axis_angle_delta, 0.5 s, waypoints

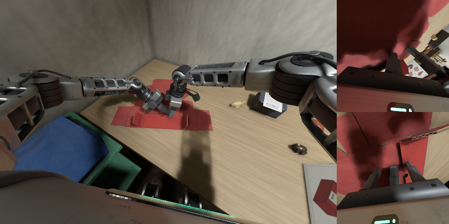R 472 63 36, 0 18 -98, -99 -10 -2, 70. L 470 82 17, -7 -76 -65, 32 -63 70, 0. Base. Head 10 52. Camera 112 13 479, 61 11 -79, 18 -98 0

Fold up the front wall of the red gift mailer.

right position: -0.3 -0.1 0.0; rotation: 0.06 -1.00 -0.04 1.8; gripper: 7.0
left position: -0.5 0.0 -1.0; rotation: 0.53 0.75 -0.39 1.5
base: 0.0 0.0 0.0
